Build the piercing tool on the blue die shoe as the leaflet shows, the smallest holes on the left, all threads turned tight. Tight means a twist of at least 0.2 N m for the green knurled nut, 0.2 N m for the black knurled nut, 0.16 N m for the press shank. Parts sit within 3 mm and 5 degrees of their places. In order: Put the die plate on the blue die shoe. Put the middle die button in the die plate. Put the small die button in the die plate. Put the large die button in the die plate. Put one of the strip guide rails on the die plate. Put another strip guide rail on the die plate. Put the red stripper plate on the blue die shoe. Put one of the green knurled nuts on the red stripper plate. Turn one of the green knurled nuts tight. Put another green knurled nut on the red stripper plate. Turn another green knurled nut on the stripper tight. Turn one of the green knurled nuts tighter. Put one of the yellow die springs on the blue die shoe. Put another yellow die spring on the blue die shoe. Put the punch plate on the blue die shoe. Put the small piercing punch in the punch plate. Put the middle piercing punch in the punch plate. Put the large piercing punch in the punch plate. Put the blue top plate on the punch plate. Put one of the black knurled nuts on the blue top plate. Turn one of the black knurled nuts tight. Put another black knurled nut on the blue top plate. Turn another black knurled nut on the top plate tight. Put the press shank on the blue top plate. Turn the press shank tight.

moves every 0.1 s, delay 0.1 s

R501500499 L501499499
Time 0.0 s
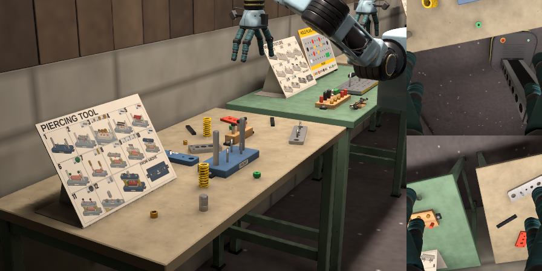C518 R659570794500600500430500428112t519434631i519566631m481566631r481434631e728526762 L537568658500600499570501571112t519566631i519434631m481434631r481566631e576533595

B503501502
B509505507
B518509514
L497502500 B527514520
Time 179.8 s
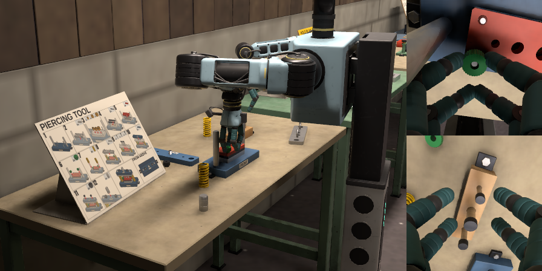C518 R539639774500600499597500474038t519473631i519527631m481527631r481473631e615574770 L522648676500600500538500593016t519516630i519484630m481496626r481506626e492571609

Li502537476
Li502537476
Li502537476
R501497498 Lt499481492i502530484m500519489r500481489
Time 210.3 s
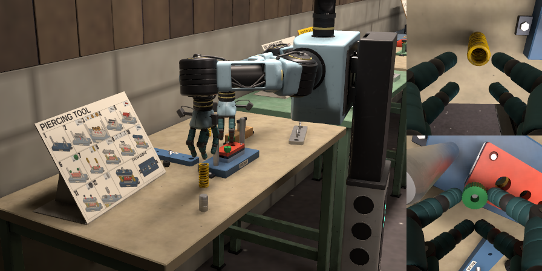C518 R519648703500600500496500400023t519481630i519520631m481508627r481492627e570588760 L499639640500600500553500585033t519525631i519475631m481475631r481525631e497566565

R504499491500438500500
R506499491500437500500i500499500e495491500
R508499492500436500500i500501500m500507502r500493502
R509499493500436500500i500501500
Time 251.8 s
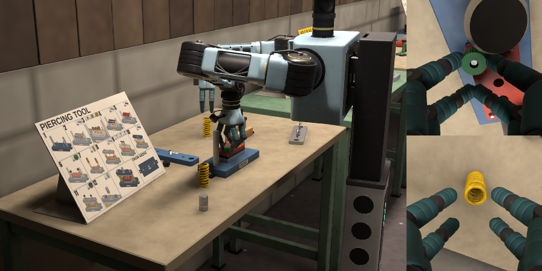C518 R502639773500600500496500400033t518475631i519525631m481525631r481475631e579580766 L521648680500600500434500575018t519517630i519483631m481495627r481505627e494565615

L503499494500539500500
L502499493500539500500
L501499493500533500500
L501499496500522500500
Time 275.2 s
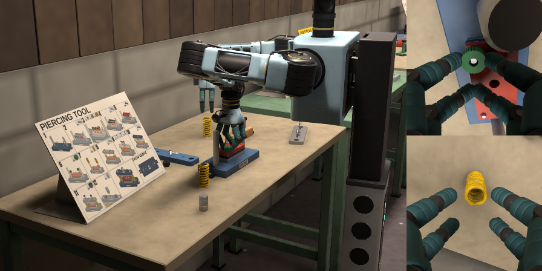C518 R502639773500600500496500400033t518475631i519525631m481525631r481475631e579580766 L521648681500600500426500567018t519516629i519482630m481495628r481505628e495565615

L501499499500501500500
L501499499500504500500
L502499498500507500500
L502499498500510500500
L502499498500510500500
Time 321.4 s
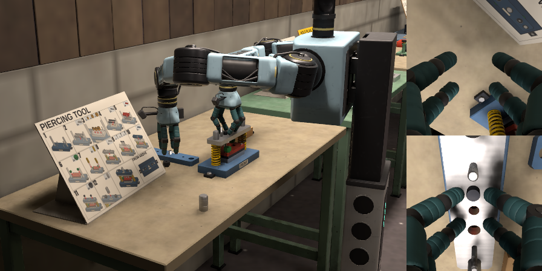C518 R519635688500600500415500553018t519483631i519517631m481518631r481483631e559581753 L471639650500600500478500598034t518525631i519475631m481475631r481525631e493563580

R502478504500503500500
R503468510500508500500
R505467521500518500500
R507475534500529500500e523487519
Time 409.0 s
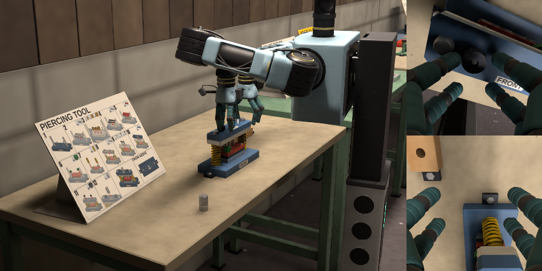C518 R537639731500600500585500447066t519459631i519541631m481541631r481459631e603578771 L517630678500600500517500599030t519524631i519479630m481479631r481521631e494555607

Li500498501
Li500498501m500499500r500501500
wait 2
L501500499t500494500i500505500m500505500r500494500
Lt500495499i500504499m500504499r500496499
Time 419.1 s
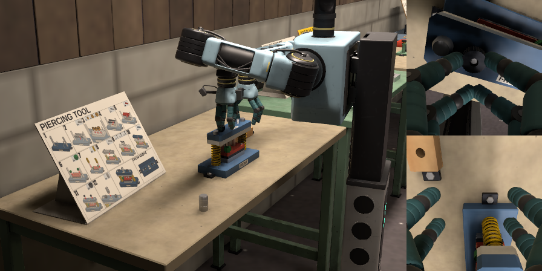C518 R537639731500600500585500447066t519459631i519541631m481541631r481459631e603578771 L517630677500600500528500596017t520516630i519483630m481495626r481505626e494555607

L500499497500517500500
hold
L502499497501506500500
hold
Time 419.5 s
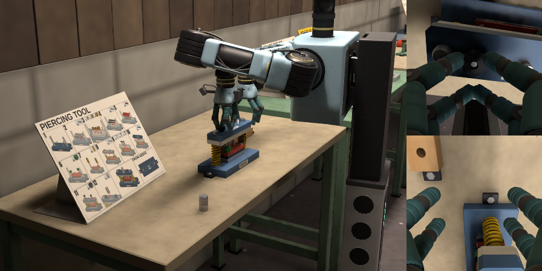C518 R537639731500600500585500447066t519459631i519541631m481541631r481459631e603578771 L517630677500600500543500590016t520516629i519483630m481495626r481505626e494556607

hold
hold
L502499497500506500500e501497501
L502499497500511500500
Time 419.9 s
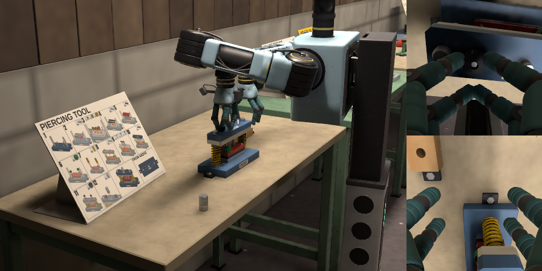C518 R537639731500600500585500447066t519459631i519541631m481541631r481459631e603578771 L517630677500600500545500590016t520516629i519484630m481495626r481505626e494556606

L501499496500516500500
L501499496500518500500
L501499495500519500500
L502499495500518500500
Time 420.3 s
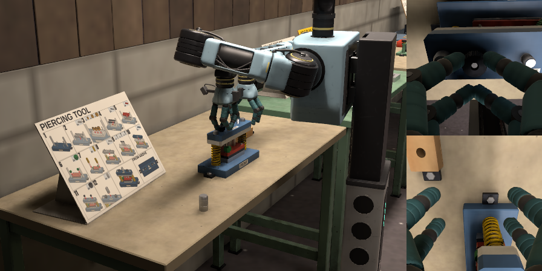C518 R537639731500600500585500447066t519459631i519541631m481541631r481459631e603578771 L516630677500600500559500581014t520515629i519484630m481495626r481505626e494555606

L503499495500513500500
hold
hold
hold
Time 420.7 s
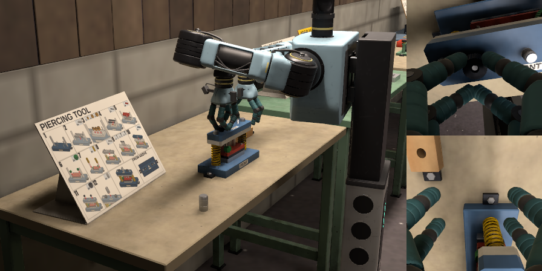C518 R537639731500600500585500447066t519459631i519541631m481541631r481459631e603578771 L515630676500600500569500572012t520514629i519486630m481495626r481505626e494556605

Li501534478
Li501534478
L505498495t499489495i501519491m500513493r500487493
L505497495t500499500i500499500m500499500r500499500
L506496497500491499500t500502500i500498500m500498500r500502500
L507496499500474500500t500503500i500497500m500496500r500504500
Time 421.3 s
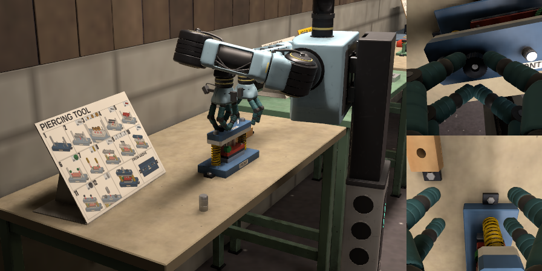C518 R537639731500600500585500447066t519459631i519541631m481541631r481459631e603578771 L515630676500600500569500572017t520516630i519484630m481493626r481506627e494556605

L507497502500458500500t500503500i500498500
L505501505500448500500t500501499
L503503506500453500500i500500499
L501503504500469500500r500501500
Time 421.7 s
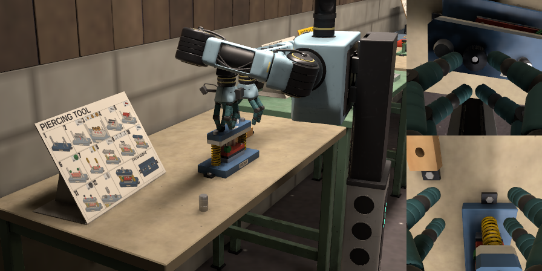C518 R538639731499600500585500447066t519459631i519541631m481541631r481459631e603578771 L517629677500600500532500595023t520520630i519480630m481490626r481509627e494555606

L501501501
Lt500499500
hold
hold
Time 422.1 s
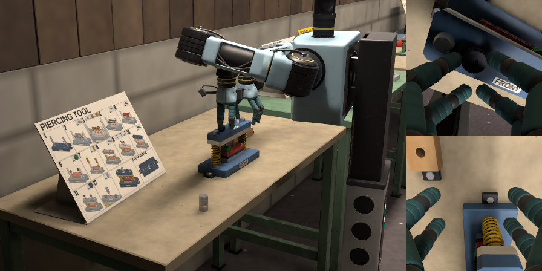C518 R537639731500600500585500447066t519459631i519541631m481541631r481459631e603578771 L517630678500600500513500599023t520519629i519480630m481490626r481510627e495554608

Lt498504502i500503502m500495505r500504505
Li500509502
Li500497501m500497503r500502503
Lm500502501r500498501
Lt500495499i500510497m500507498r500493498
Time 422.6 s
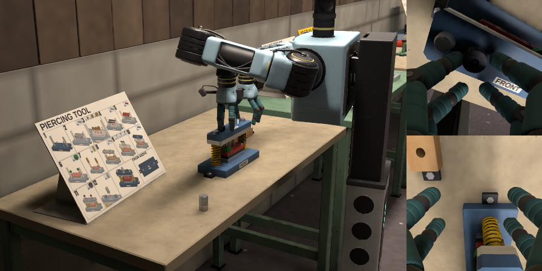C518 R537639731500600500585500447066t519459631i519541631m481541631r481459631e603578771 L518630678500600500513500599024t519523631i519482632m481486630r481513631e495554608

Lt500484494i500527489m500521490r500479489
Lt500475489i500539478m500531480r500468479
Lt500477489i500539475m500529480r500471479
L501499500t500476489i500540475m500528480r500472479
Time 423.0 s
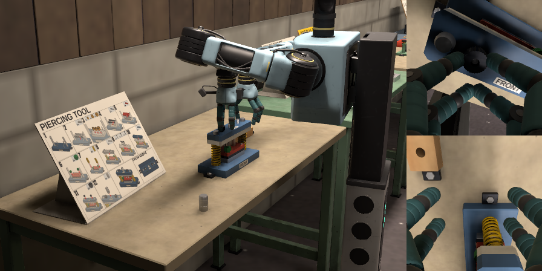C518 R537639731500600500585500447066t519459631i519541631m481541631r481459631e603578771 L518630678500600500513500599018t518518630i519484631m481494628r481505628e494554608

hold
hold
Lt500477489
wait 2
L501499500501501500500
L501499499501507500500
L500499498501513500500
L500499497500517500500
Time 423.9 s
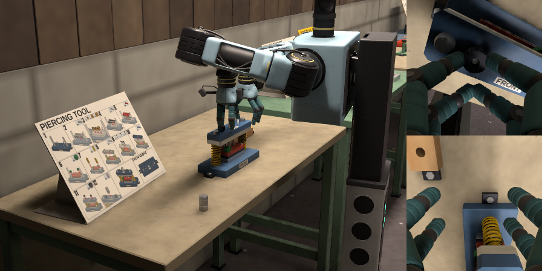C518 R537639731500600500585500447066t519459631i519541631m481541631r481459631e603578771 L518630678500600500516500599017t518518629i519484631m481495628r481504628e494555608

L500499497500519500500
L500499497500520500500e500499498
L500499497501520500500
L501499498501515500500
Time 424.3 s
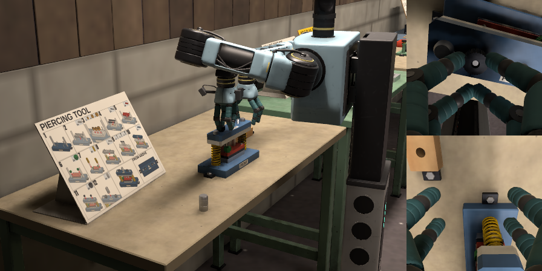C518 R537639731500600500585500447066t519459631i519541631m481541631r481459631e603578771 L517630677500600500535500594016t519517629i519485631m481495628r481504628e494555607

hold
hold
hold
hold
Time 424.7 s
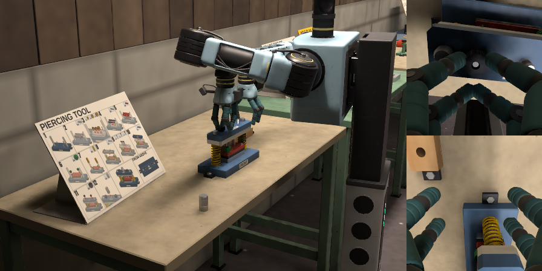C518 R537639731500600500585500447066t519459631i519541631m481541631r481459631e603578771 L516630677500600500544500590016t519517629i519485631m481495628r481504628e494555606

L503499498500506500500
L503499498500511500500
L502499497500515500500
L502499497500517500500
L502499497500518500500
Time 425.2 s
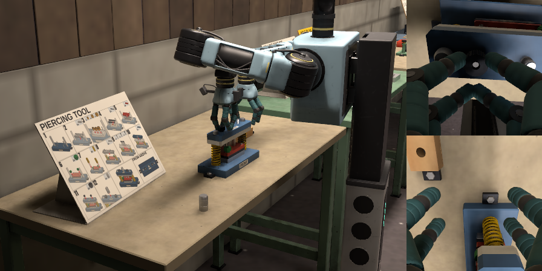C518 R537639731500600500585500447066t519459631i519541631m481541631r481459631e603578771 L516630676500600500551500586016t519517629i519485631m481495628r481504628e494555606

L503499497500517500500
L504499496500513499500
hold
hold
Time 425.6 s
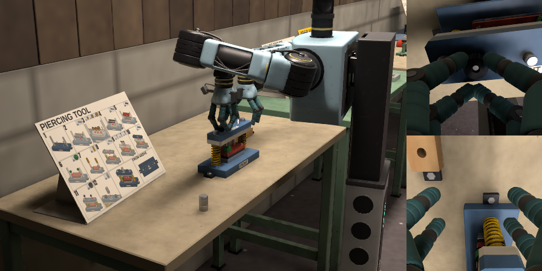C518 R537639731500600500585500447066t519459631i519541631m481541631r481459631e603578771 L515630676500600500565500576013t519516629i519487631m481495628r481504628e494556605

hold
hold
R502490498 Lt499484493i501529482m500522486r500478485
R502480498 L506498496t500494498i500511496m500508496r500492496
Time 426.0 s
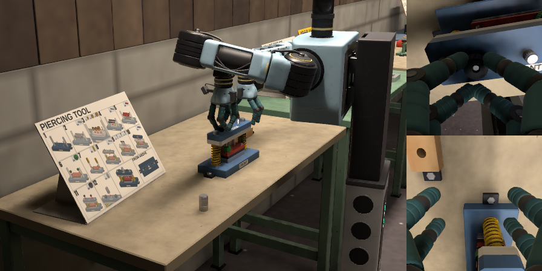C518 R537639731500600500585500447066t519459631i519541631m481541631r481459631e603578771 L515630676500600500567500574013t519516629i519487631m481495628r481504628e494556605

R502462498 Lt500501500i500499500m500499500r500501500
R502448498t499505500i500494500m500494500r500506500 Lt500503500i500497500m500497500r500503500
R501437498t499511500i500488500m500488500r500512500e493481501 Lt499504500i500497499m500496500r500504500
R500434496500498499500t500511500i500488500m500488500r500512500
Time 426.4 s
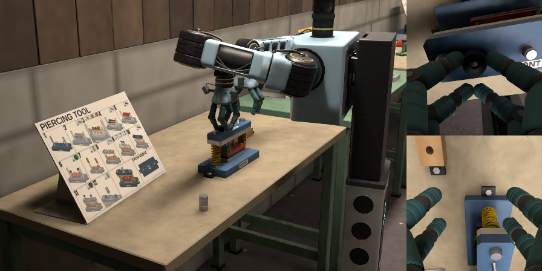C518 R537627731499600500585501447061t519462632i519538631m481539631r481461631e603576771 L516629676501600500568500574022t520519629i519481632m481492628r481507628e494556605

R496439490500490499500t500512500i500488500m500488500r500512500 Lt500502500
R493449481500481499500t500504499i500495499m500495499r500505499 L500499500t500505500i500494499m500489501r500511501
R489466471500468499500t500513496i500482495m500482495r500519495 L500493499t500505501i500491500m500486502r500515502
R487480461500456500500t500504499i500495499m500495499r500505499 L499484498501498500500m500487502r500514502
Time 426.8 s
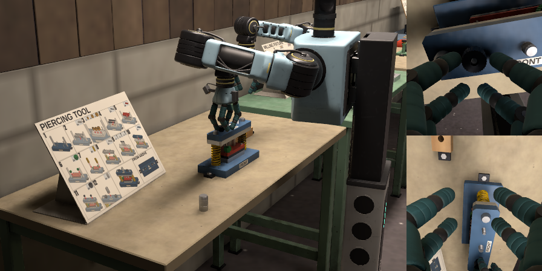C518 R537610729499600500589500454038t518473631i519527631m481527631r481473631e599570771 L516629676501600500568500574027t519522629i519479631m481488628r481511628e494556605

R485491455500446500500t500512497i500483495m500483495r500517495 L493476494501493500500t500502502i500494501m500491502r500510502
R484496452500440500500t500497502i500503502m500504502r500497502 L486472490500485500500t500502501i500498500
R484499452500438500500t500497501i500505502r500494502 L474477484500473500500m500497501
R484500452500437500500t500495502e454496480 L465486480500462500500r500502500
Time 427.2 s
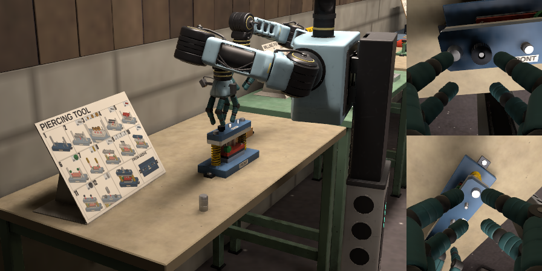C518 R531605714500600500599500515019t518480630i519516629m481517629r481484629e584569768 L514622674501600500560499580039t519527631i519472631m481474631r481526631e494553602

R484500453499437500500e458488478 L459494476500452501500
R485499453499437500500i500502501 L456498474499446501500m500499500
R485499453499437500500 L455499473499442501500e502496473
R485500453499438501500 L455499473499441500500e503496475
